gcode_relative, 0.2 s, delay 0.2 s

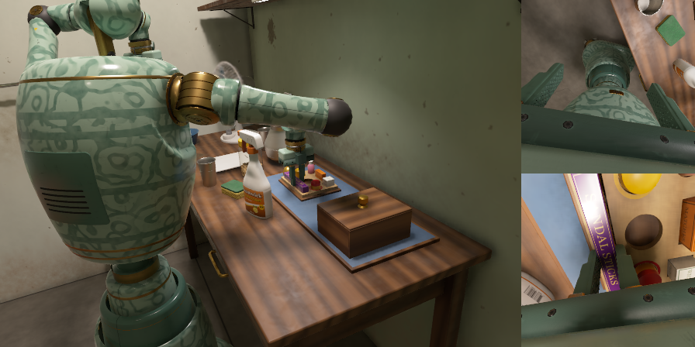R 429 -371 49, 0 1 -100, 63 -78 -1, 21. L 340 78 389, 0 0 -100, 0 -100 0, 110. Base. Camera -656 -639 560, 86 32 -39, 31 -95 -9

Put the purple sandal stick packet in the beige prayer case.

T1 G91 G1 X0.0 Y0.0 Z0.0 A0.0 B0.0 C0.0 S33.1
